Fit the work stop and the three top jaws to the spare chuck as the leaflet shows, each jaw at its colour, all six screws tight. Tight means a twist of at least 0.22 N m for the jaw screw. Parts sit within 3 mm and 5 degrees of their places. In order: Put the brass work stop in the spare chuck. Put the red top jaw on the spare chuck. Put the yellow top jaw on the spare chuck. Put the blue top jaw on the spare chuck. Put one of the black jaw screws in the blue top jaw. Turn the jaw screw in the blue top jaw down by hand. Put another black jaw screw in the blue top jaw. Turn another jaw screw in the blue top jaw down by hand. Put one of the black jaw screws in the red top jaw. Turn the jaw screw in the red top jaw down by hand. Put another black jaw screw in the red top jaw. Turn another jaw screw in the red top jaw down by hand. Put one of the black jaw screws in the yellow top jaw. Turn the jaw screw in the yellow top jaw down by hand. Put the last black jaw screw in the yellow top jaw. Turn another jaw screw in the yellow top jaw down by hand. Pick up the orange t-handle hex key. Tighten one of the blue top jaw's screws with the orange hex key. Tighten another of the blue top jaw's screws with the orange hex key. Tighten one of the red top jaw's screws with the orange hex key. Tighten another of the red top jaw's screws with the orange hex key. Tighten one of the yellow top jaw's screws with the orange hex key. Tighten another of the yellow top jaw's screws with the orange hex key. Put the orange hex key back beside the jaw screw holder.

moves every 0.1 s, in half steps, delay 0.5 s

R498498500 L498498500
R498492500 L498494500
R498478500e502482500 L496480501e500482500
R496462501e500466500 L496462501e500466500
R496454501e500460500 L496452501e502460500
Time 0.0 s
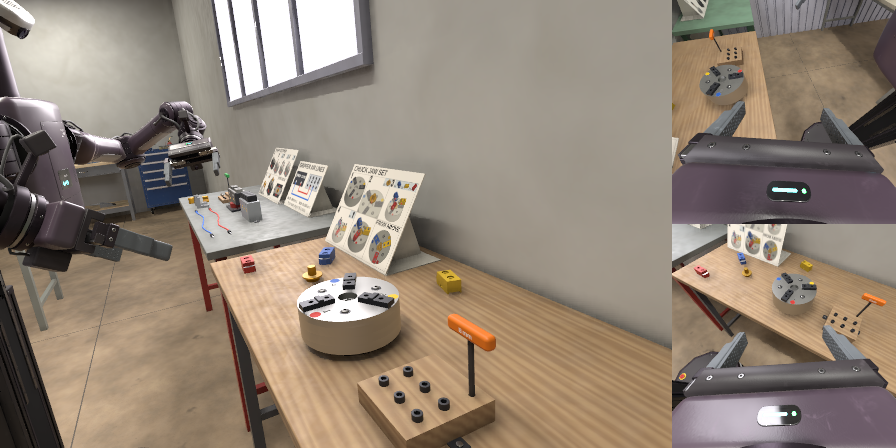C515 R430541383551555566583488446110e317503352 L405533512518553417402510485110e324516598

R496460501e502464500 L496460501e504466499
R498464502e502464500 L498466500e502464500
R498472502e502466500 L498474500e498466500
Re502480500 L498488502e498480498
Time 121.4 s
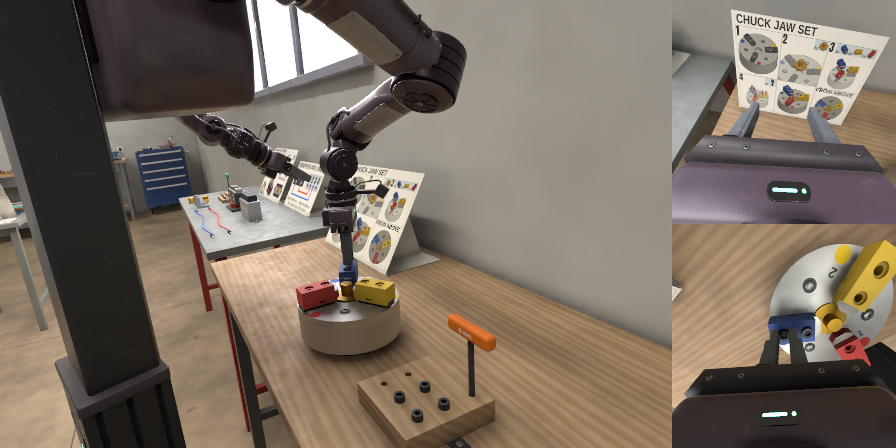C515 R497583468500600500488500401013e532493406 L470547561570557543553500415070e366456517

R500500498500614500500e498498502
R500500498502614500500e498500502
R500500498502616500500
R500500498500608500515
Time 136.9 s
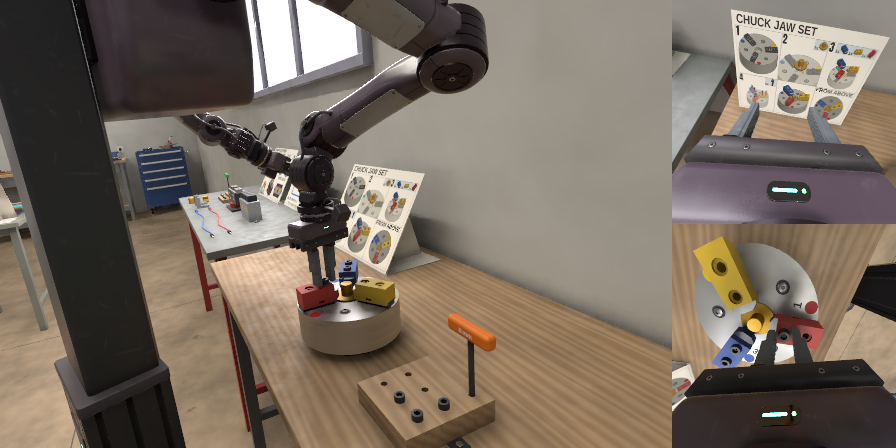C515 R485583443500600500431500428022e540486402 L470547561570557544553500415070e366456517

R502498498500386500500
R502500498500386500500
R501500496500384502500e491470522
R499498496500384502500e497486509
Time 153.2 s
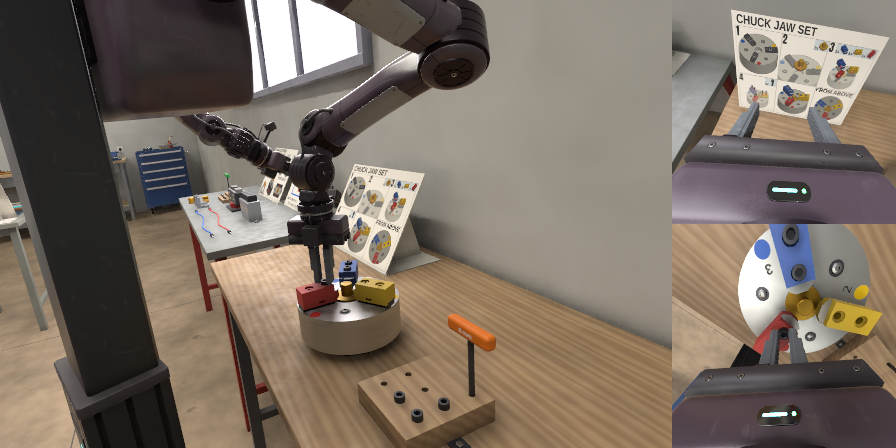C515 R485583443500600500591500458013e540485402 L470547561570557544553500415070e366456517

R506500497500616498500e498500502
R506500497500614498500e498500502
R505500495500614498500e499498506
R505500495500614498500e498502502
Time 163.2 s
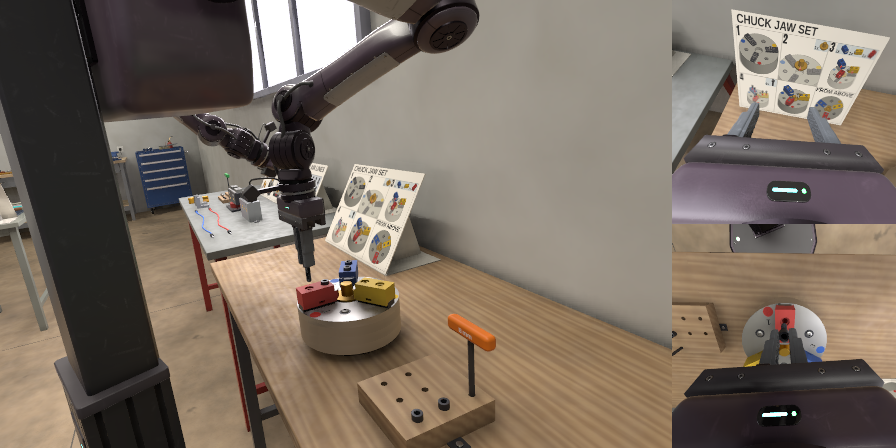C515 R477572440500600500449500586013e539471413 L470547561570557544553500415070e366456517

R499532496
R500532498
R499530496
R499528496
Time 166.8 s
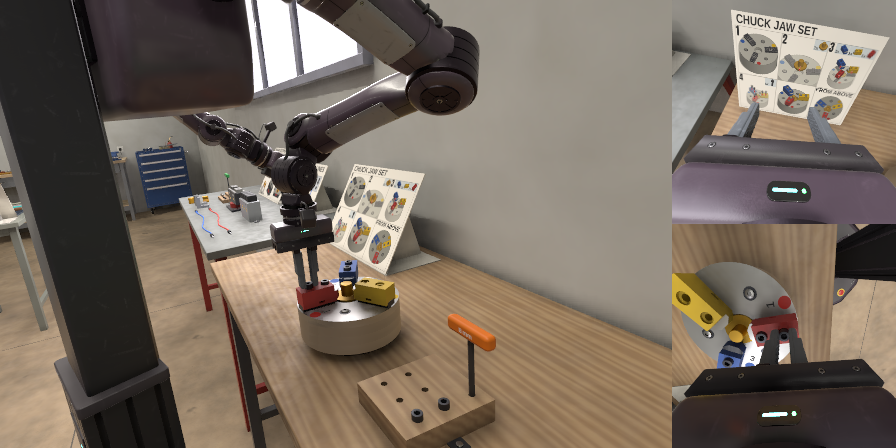C515 R477583440500600500406500465013e536493400 L470547561570557544553500415070e366456517

hold
hold
hold
R500498498
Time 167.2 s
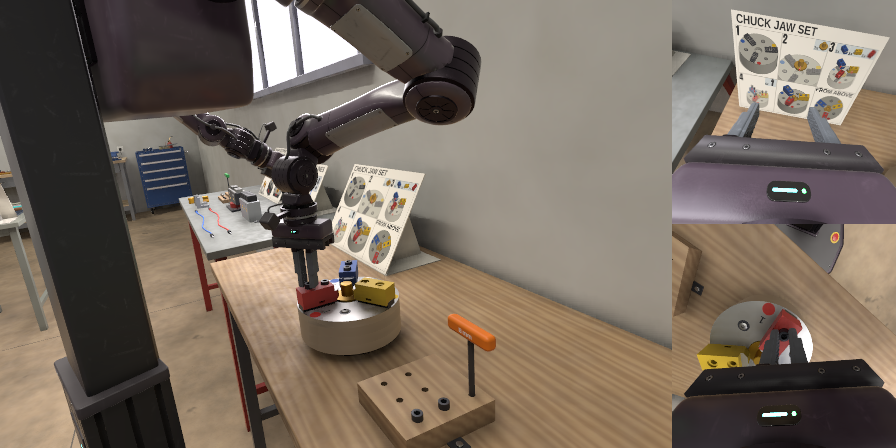C515 R477583440500600500411500546017e535496397 L470547561570557544553500415070e366456517

R500498498500492500500
R500498498500452500500
R500498498502408500500
R500500498502388500500e509466529
R500500498500386500500
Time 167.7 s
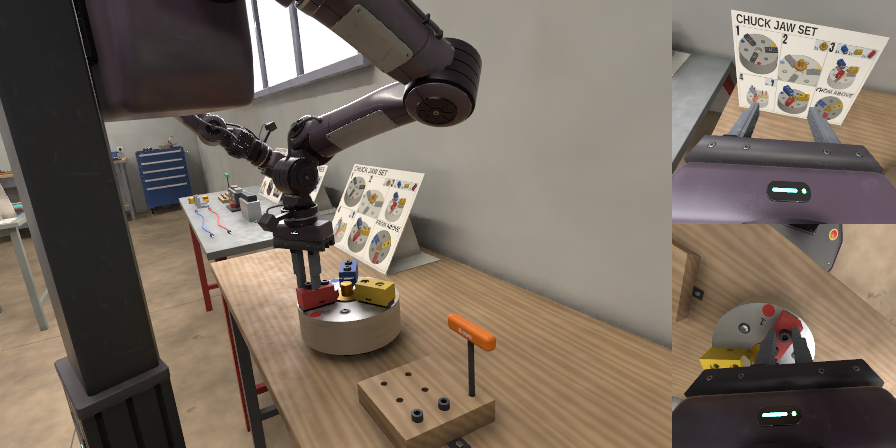C515 R477583440500600500413500548022e535497396 L470547561570557544553500415070e366456517

R500498498500386500500
R499498496500384500500
R499498496500384500500e502462534
R499498496500386500500
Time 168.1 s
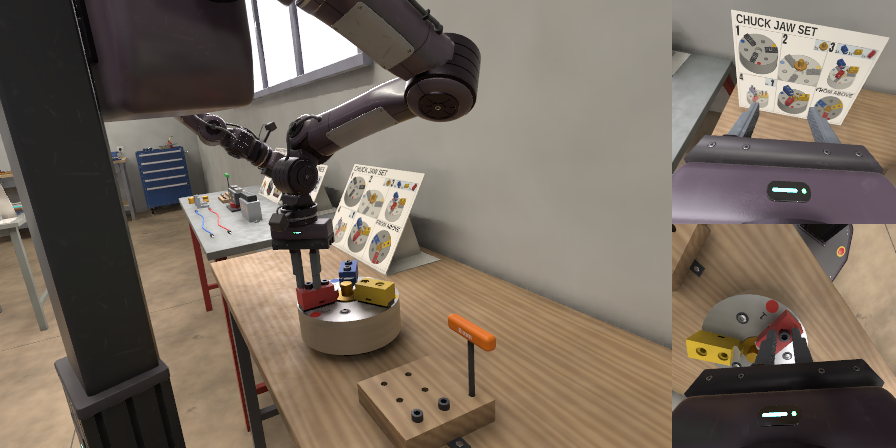C515 R477583440500600500401500514022e536494398 L470547561570557544553500415070e366456517

R500498498500386500500
R500500498500386500500e496458535
R499500496500386500500
R499498496500386500500
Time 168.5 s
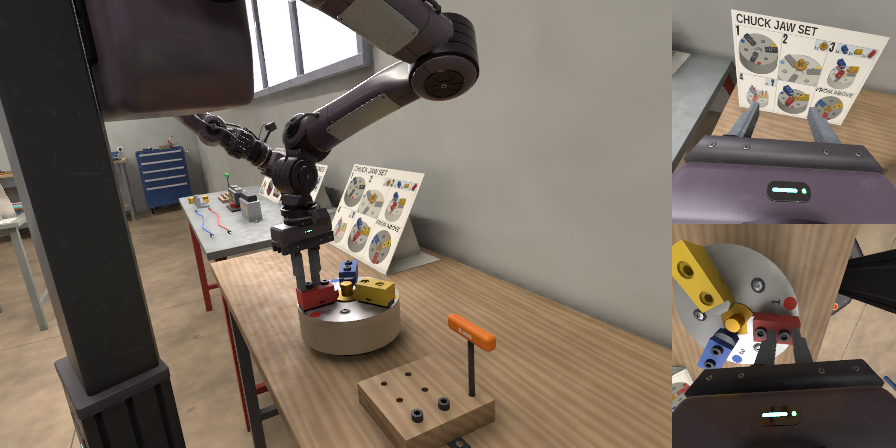C515 R477583440500600500425500433022e537487405 L470547561570557543553500415070e366456517

R499498496500384502500e487458533
R502498498500384502500
R502498498500386500500e491474520
R499498496502386500500e495492507
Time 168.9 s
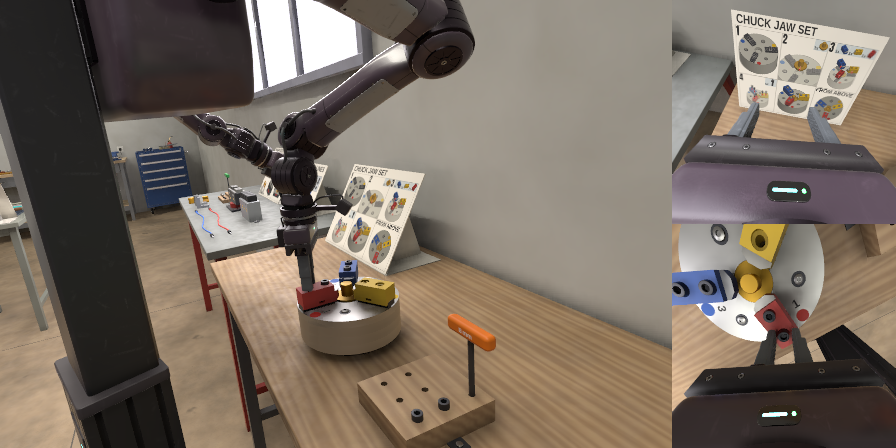C515 R477583440500600500503500400022e537478412 L470547561570557544553500415070e366456517

R499500496502386500500e500500500
R502500498500384500500e498498502
R502498498500386500500e500500500
R500498498500386500500e500500500
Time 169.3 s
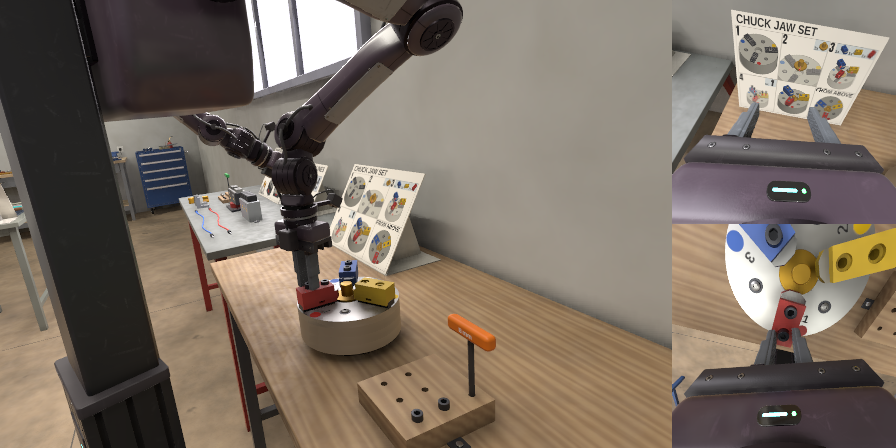C515 R477583440500600500579500438022e534469420 L470547561570557544553500415070e366456517

R500500498500384500500e502502498
R500500498500384500500e498498502
R500498498500386500500e498498502
R500498498500394500486e500496502
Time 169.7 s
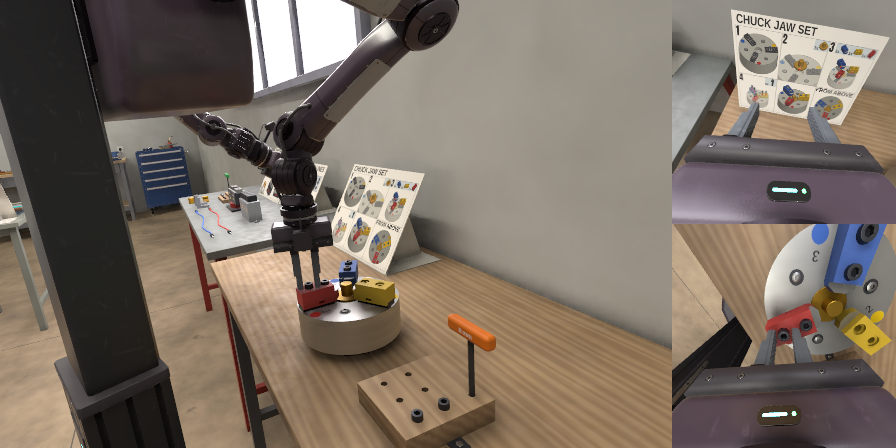C515 R477583439500600500598500520022e533468421 L470547561570557544553500415070e366456517

R500498498500434502500
R500500498500476500500
hold
R501500496500500500500
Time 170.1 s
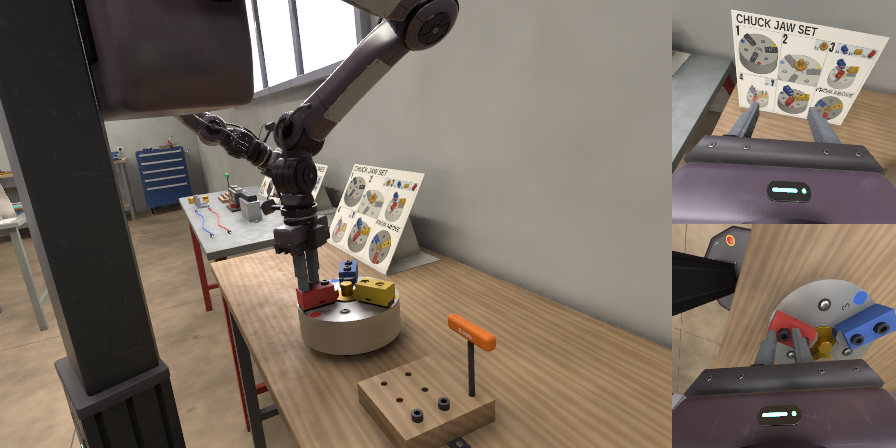C515 R477583440500600500547500588022e533468421 L470547561570557543553500415070e366456517

hold
hold
hold
R499500496500548500500
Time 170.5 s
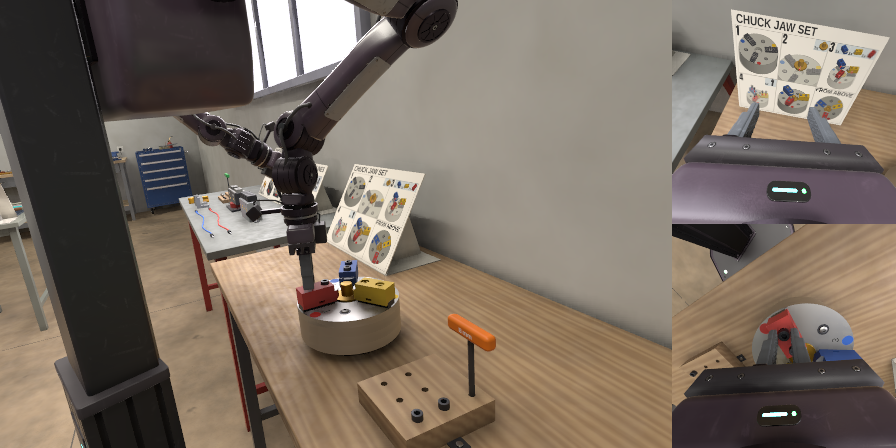C515 R477583440500600500499500600018e533467421 L470547561570557543553500415070e366456517

R499500496500598500500
R499500496500614500500
R499500496500614500500
R500502498500616500500
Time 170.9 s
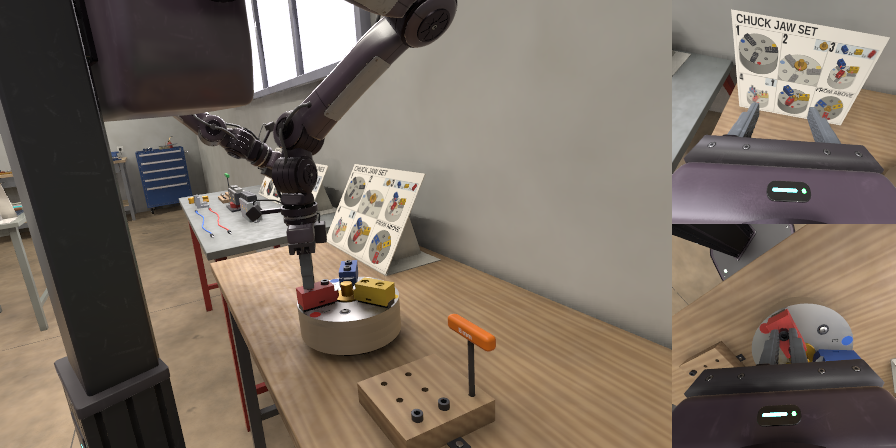C515 R477583440500600500498500600013e533467421 L470547561570557544553500415070e366456517

R500502498500616500500
R500502498500614500500
R500502498500614500500
R500502498500616500500
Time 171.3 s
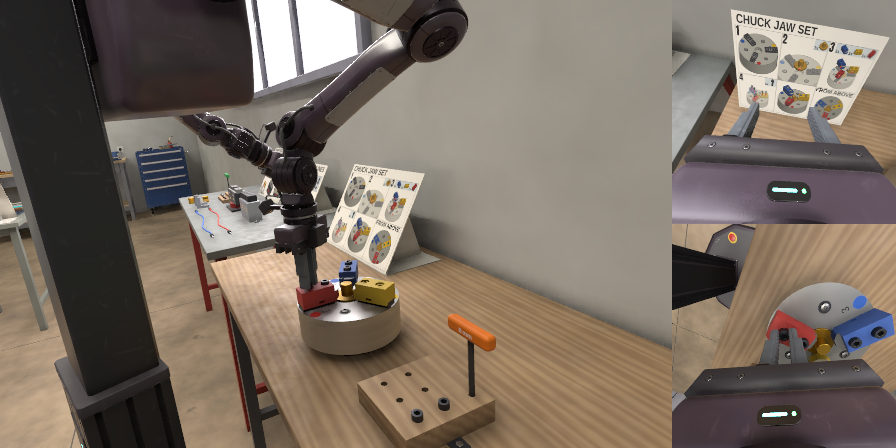C515 R477583440500600500561500579013e536473416 L470547561570557543553500415070e366456517

R500502498500616500500
R502502498500614500500
R502502498500614500500
R502502498500616500500e494514491
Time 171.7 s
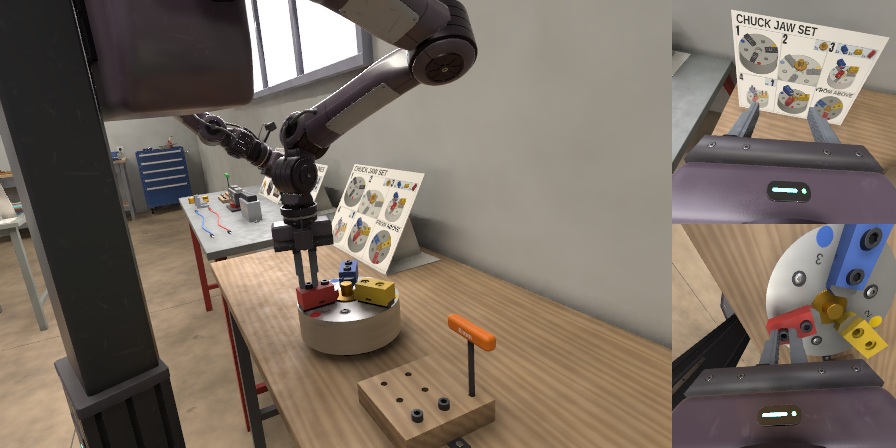C515 R477583440500600500599500514013e537482409 L470547561570557544553500415070e366456517

R502502498500616500500e498506498
R501502496500614500500e498500502
R501502496500614500500e498502500
R501502496498614500500e496502503
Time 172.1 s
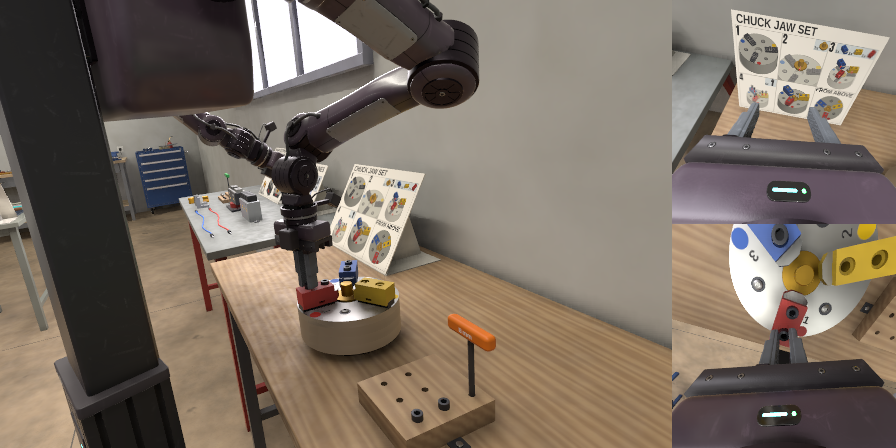C515 R477583440499600500567500426013e537491401 L470547561570557543553500415070e366456517

R501502496500616500500e498500502
R501502496500616500500e498500502
R501502496498614500500e499498504
R501502496498614500500e499498504
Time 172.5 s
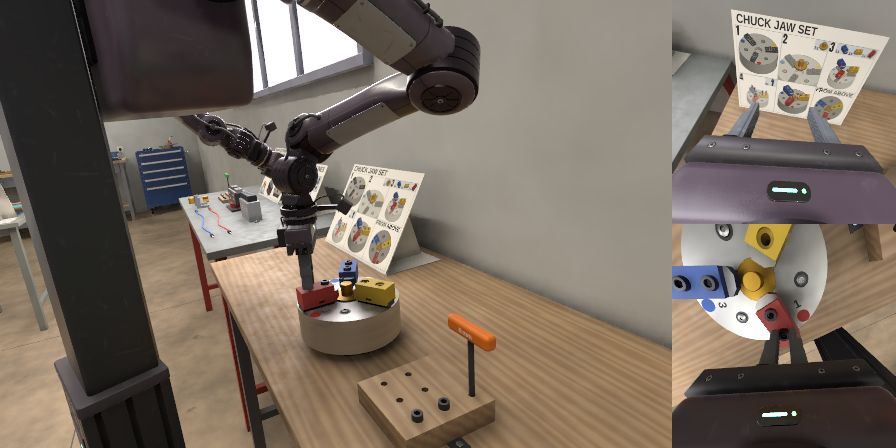C515 R477583440500600500486500401013e536493399 L470547561570557544553500415070e366456517

R501502496500616500500e498502500
R501502496500616500500
R501502496498606500514
R501502496500566500508e492514491
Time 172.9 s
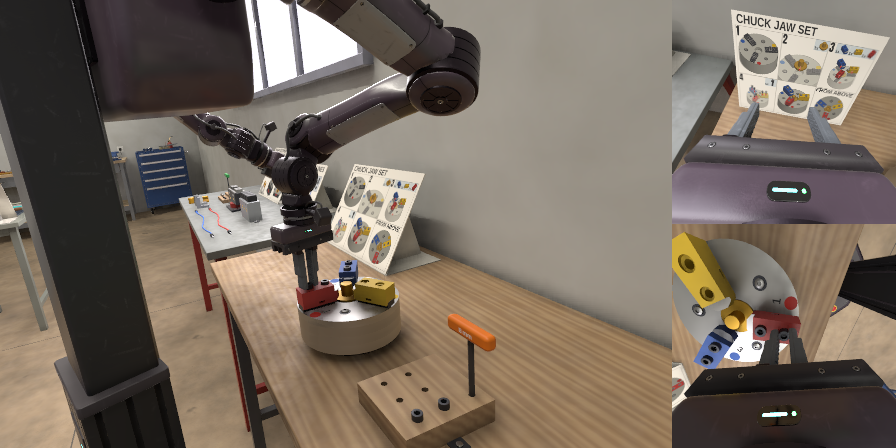C515 R477583440500600500415500447013e536493399 L470547561570557544553500415070e366456517

R499502496500524500500
hold
R499500496
hold
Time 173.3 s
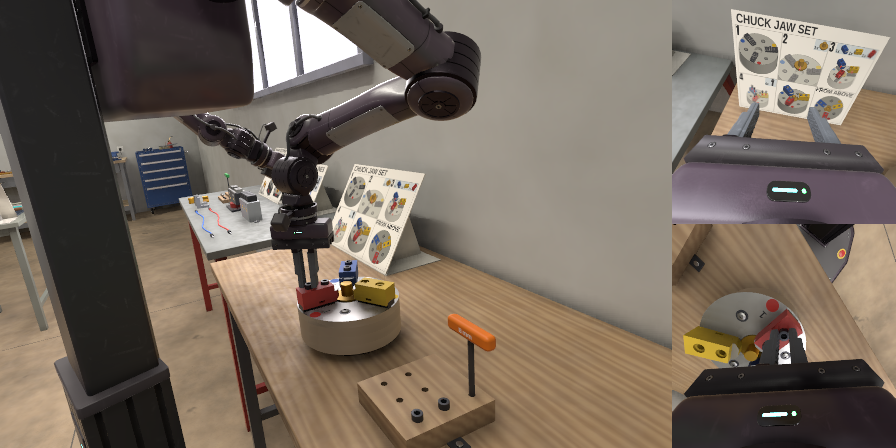C515 R477583440500600500405500530013e536495398 L470547561570557543553500415070e366456517

hold
hold
R500498498500492500500
R500498498500450500500
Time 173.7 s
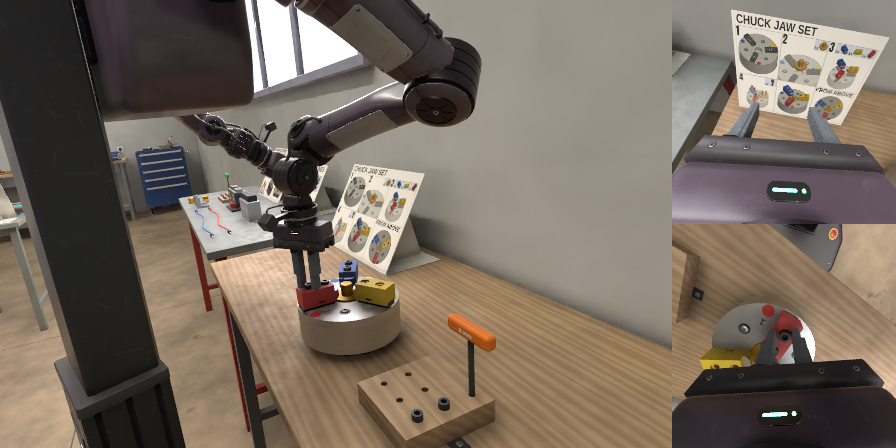C515 R477583440500600500413500549021e535497396 L470547561570557544553500415070e366456517

R500500498502408500500
R500500498502388500500e509468529
R500498498500386500500
R500498498500386500500
R499498496500386500500e503464530
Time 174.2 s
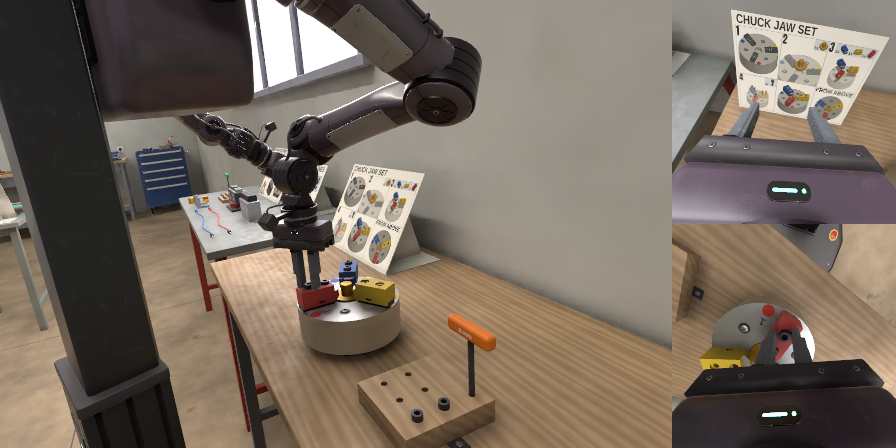C515 R477583440500600500411500546021e535496397 L470547561570557543553500415070e366456517

R501498496500386500500
R500498498500384500500
R500500498500384500500e498460535
R500498498500386500500
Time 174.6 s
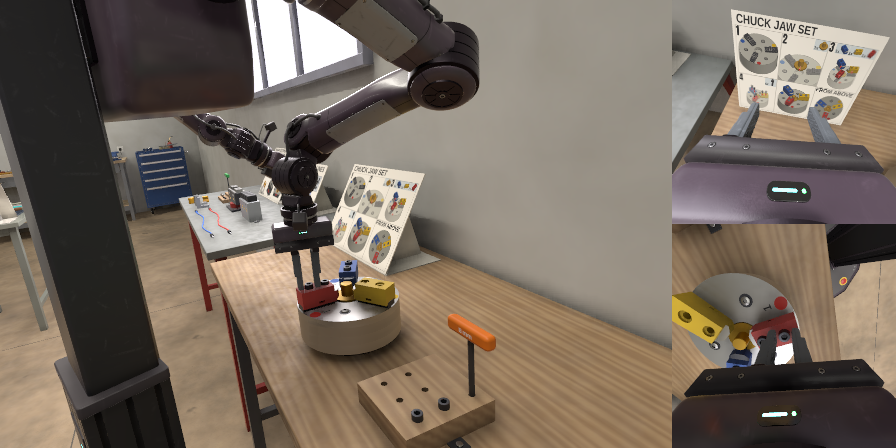C515 R477583440500600500402500482021e537490402 L470547561570557544553500415070e366456517

R500498498500386500500
R499500496500386502500e491458534
R499500496500386502500
R500498498502386500500
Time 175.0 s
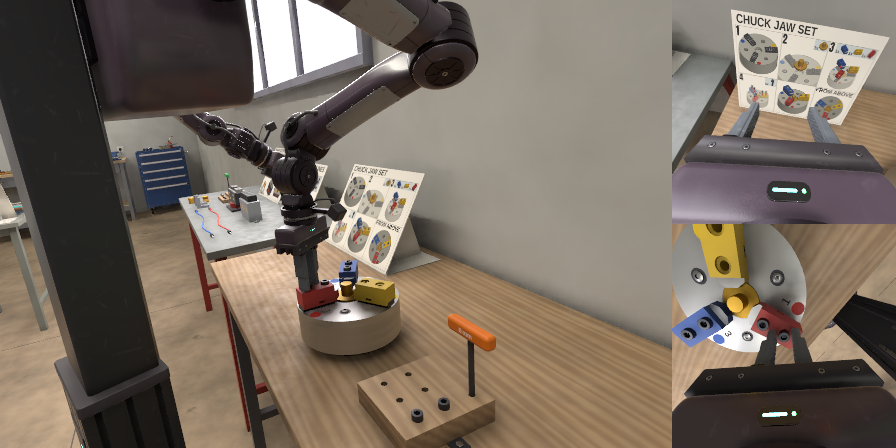C515 R477583440500600500461500408021e537483408 L470547561570557544553500415070e366456517

R500498498502384500500e489474520
R500498498500386500500e497490507
R502498498500386500500e497494505
R502498498500386500500e498498502
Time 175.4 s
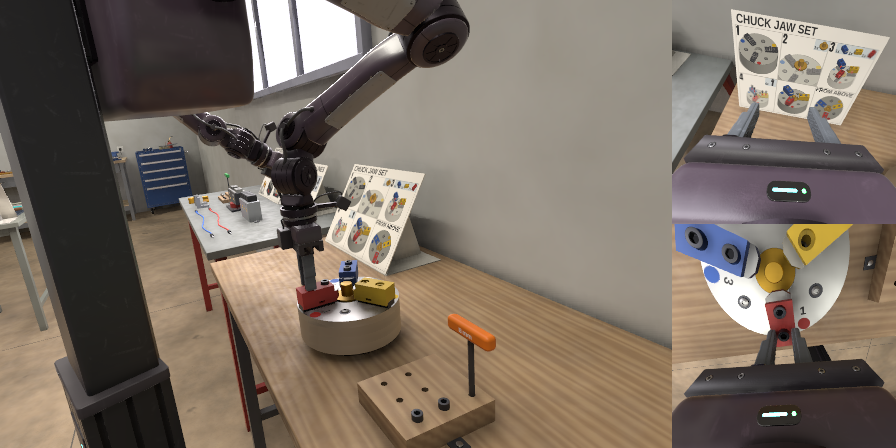C515 R477583440500600500545500411021e536474416 L470547561570557543553500415070e366456517

R499498496500384500500e502502498
R499500496500386500500e504502497
R500500498500386500500e499496504
R500498498500384500500e498498502
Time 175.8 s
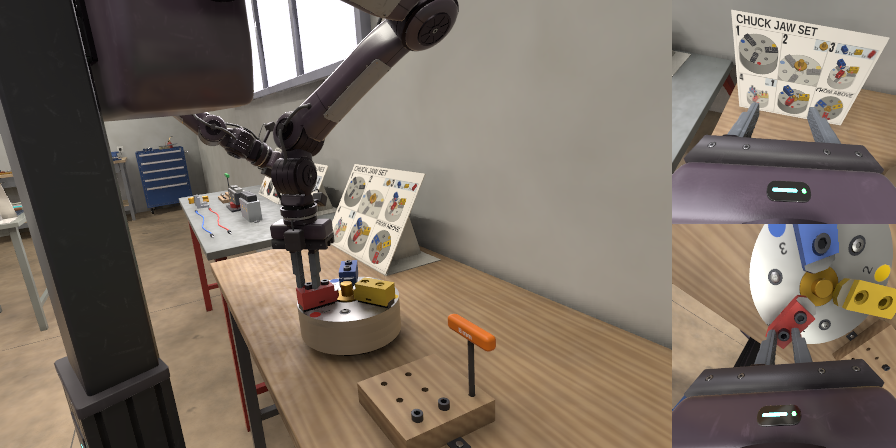C515 R477583440500600500597500477021e533468421 L470547561570557544553500415070e366456517

R500498498500384502500e502500498
R500500498500394502486e500498500
R502500498500434500500
R500498498500476500500
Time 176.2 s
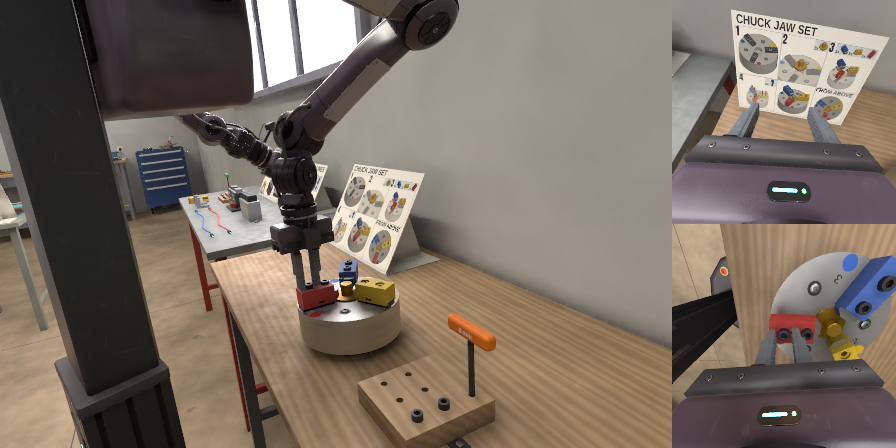C515 R477583440500600500580500559021e533468421 L470547561570557544553500415070e366456517

hold
hold
hold
hold
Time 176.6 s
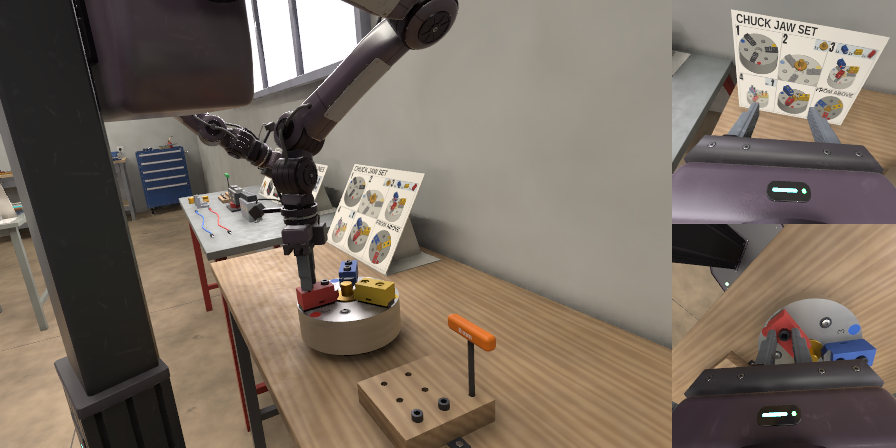C515 R477583440500600500508500600021e533468421 L470547561570557544553500415070e366456517

hold
R499500496502548500500
R499500496502598500500
R499500496500614500500
R499500496500616500500
R500500498500616500500
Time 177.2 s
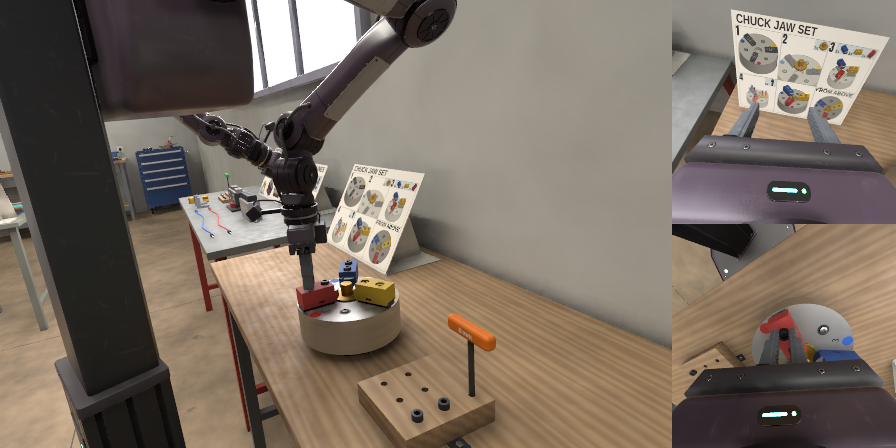C515 R477583440500600499498501600013e533467422 L470547561570557543553500415070e366456517

R500500498500614500500
R500500498500614500500
R500500498500614500500
R500500498500616500500
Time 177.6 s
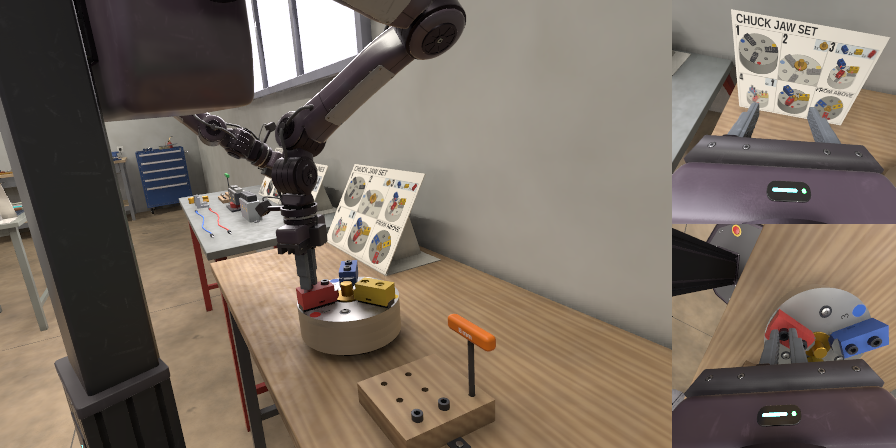C515 R477583440500600500543500590013e536473416 L470547561570557543553500415070e366456517

R500500498500614500500
R502500498500614500500
R502500498500614500500
R502500498500616500500e496516488
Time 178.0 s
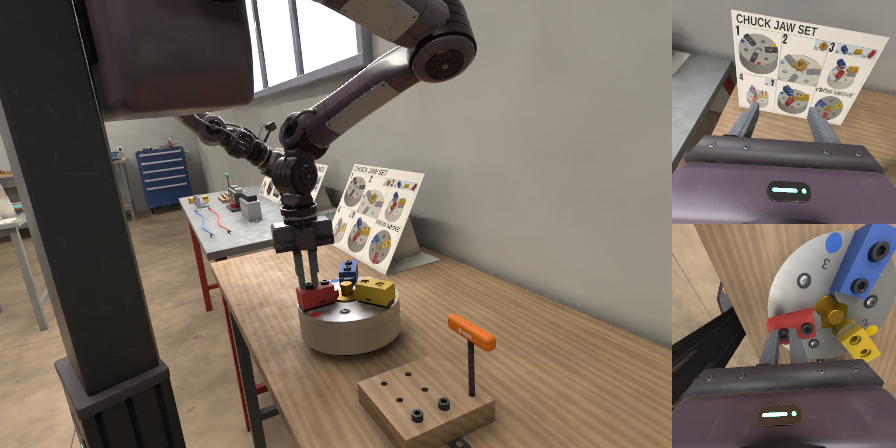C515 R477583440500600500599500515013e537482409 L470547561570557544553500415070e366456517

R502500498500616500500e497506496
R501500496500614500500e498500502
R501500496500614500500e498500502
R501500496500614500500e498500502
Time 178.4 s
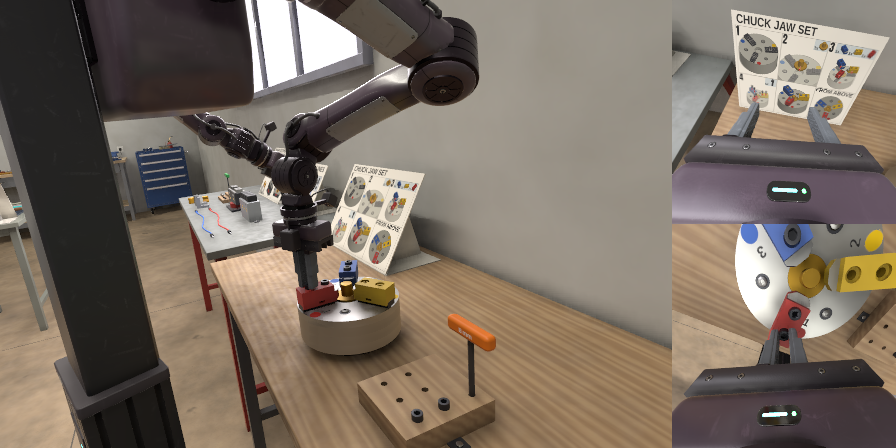C515 R477583440500600500582500442013e537491402 L470547561570557544553500415070e366456517

R501500496500616500500e498498502
R501500496498616500500e498500502
R501500496498614500500e499498504
R501500496500614500500e499498504
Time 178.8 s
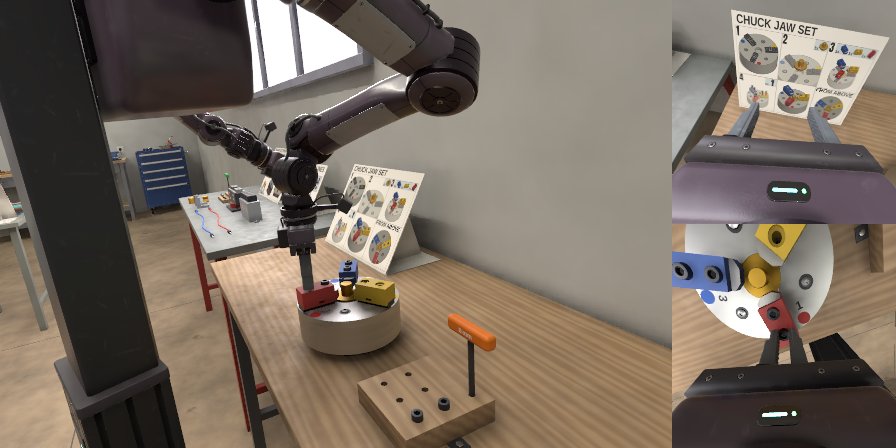C515 R477583440499600500497500400013e536493399 L470547561570557544553500415070e366456517

R501500496500616500500e498502500
R501500496498616500500
R501500494500606500514e491522483
R501500494500566500509
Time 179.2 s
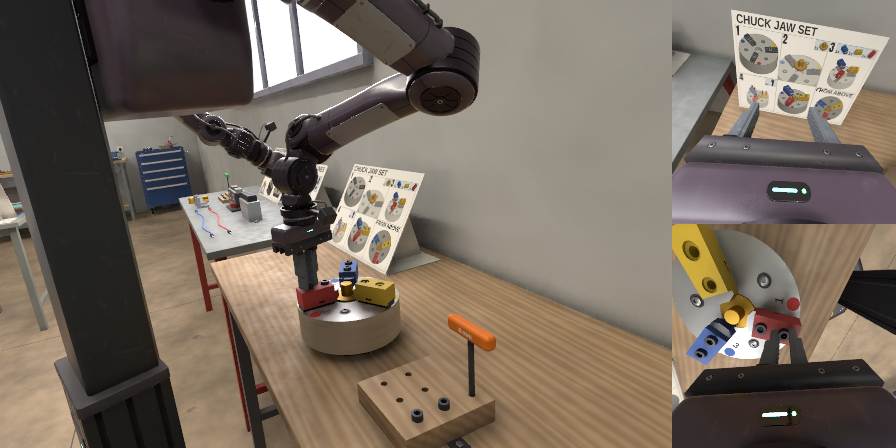C515 R477583440500600500421500438013e536493399 L470547561570557544553500415070e366456517

hold
hold
R498498498500500500500
hold
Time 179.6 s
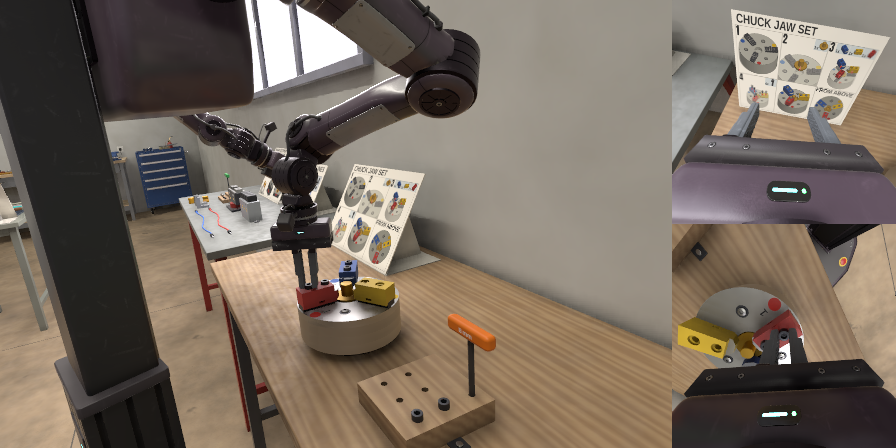C515 R477583440500600500402500521013e535495398 L470547561570557543553500415070e366456517

R498498500500492500500
R498498498500452500500
R500498498500408500500
R499500496500388502500e510468527
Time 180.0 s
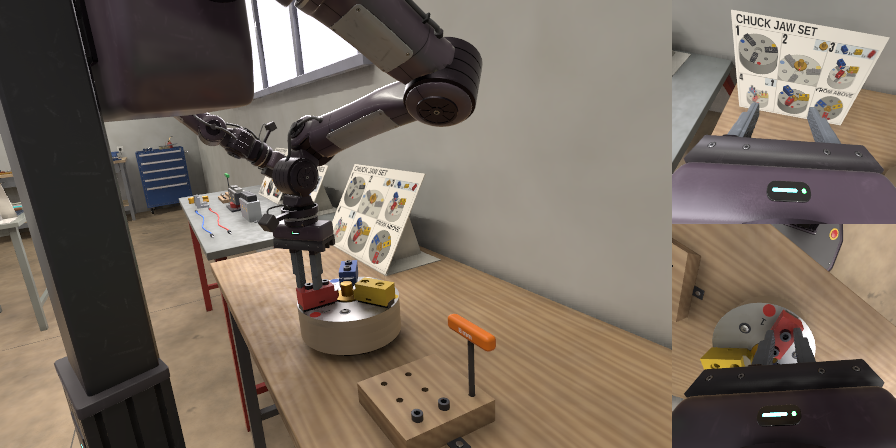C515 R477583439500600500412500548022e535497396 L470547561570557544553500415070e366456517

R499500496500386502500
R500498498502384500500
R500498498502384500500e503462532
R499498496500386500500
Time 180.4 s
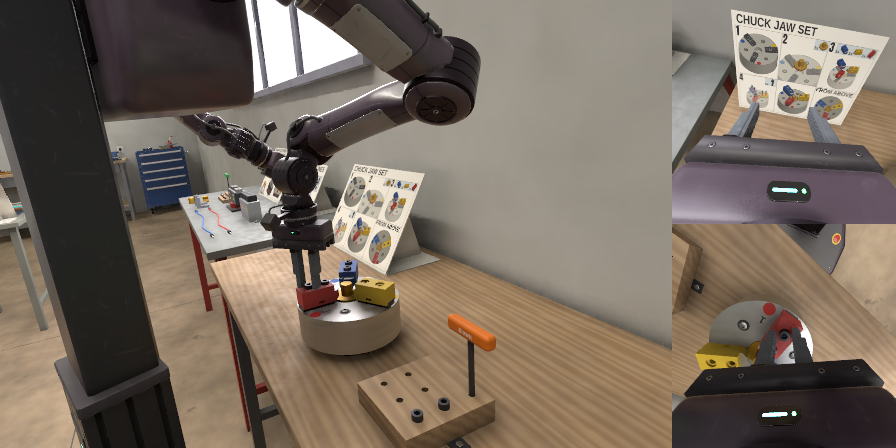C515 R477583440500600500406500535022e535496398 L470547561570557543553500415070e366456517

R500498498500386500500
R502498498500384500500e497462533
R502498498500384500500
R499498496500386500500e492458536
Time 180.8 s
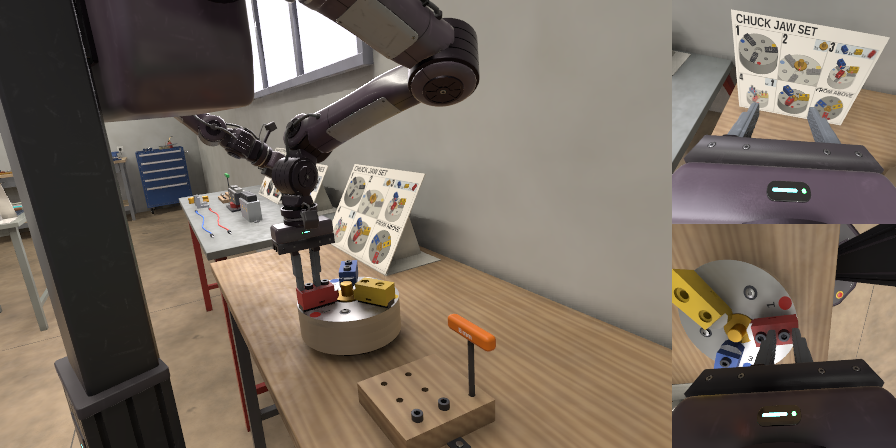C515 R477583440500600500413500451022e537489403 L470547561570557544553500415070e366456517

R499500496500386500500
R500498498500386500500
R500498498500386502500
R499498496500386502500e491472520
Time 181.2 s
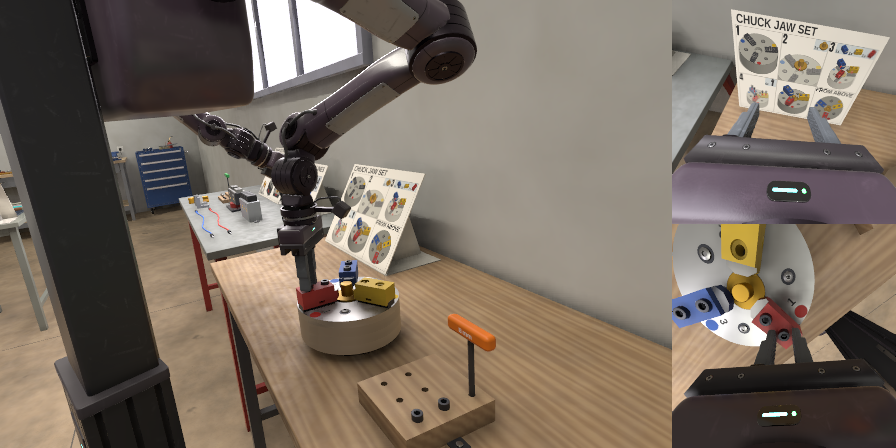C515 R477583440500600500482500402022e537481410 L470547561570557543553500415070e366456517

R499498496502386500500e495488509
R500498498502386500500e499494504
R500500498500384500500e500498502
R500500498500384500500e500502500
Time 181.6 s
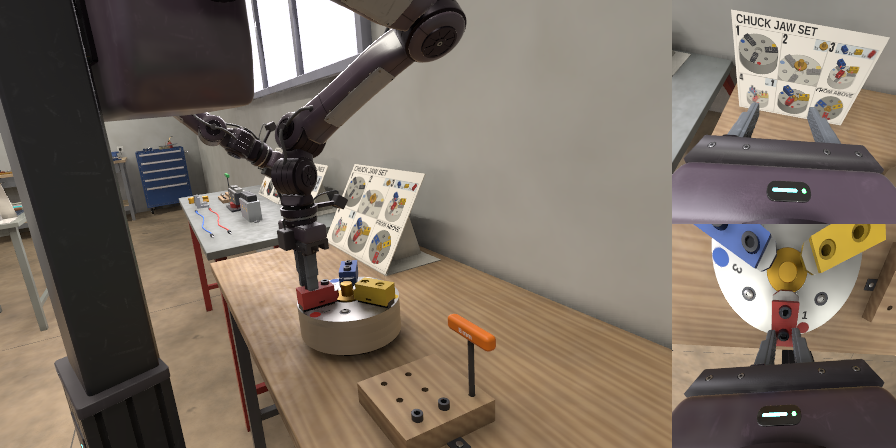C515 R477583440500600500563500423022e535472418 L470547561570557544553500415070e366456517

R500498498500386500500e500500500
R502498498500386500500e500494502
R500498498500384500500e500496502
R500500498500384500500e504502497
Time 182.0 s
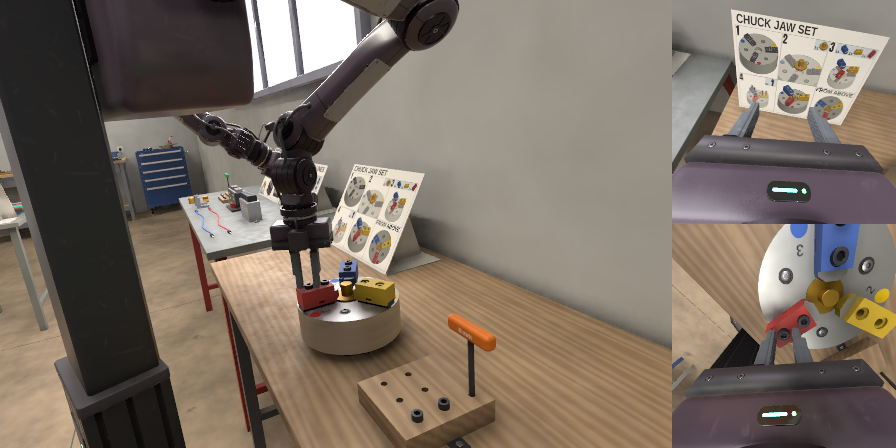C515 R477583440500600500599500487022e533468421 L470547561570557544553500415070e366456517

R499500496500394500486e500500500
R501500496500434500500
R500498498500476500500
hold
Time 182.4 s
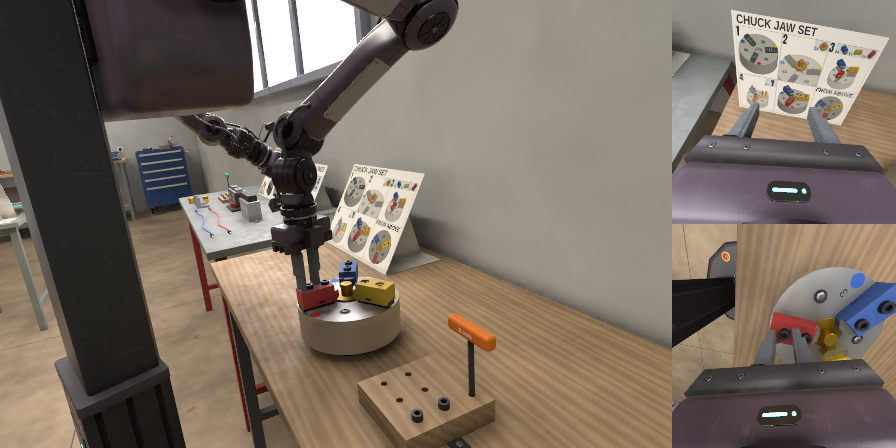C515 R477583440500600500566500575022e533468421 L470547561570557544553500415070e366456517

hold
hold
hold
hold
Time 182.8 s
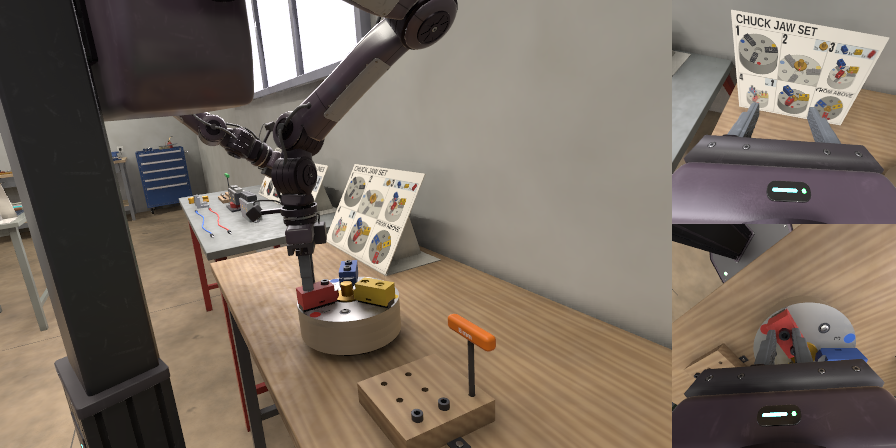C515 R477583440500600500502500600022e533467421 L470547561570557543553500415070e366456517

R499500496500548500500
R499500496500598500500
R499500496500614500500
R499500496502614500500
R499500496502616500500
R500500498500616500500
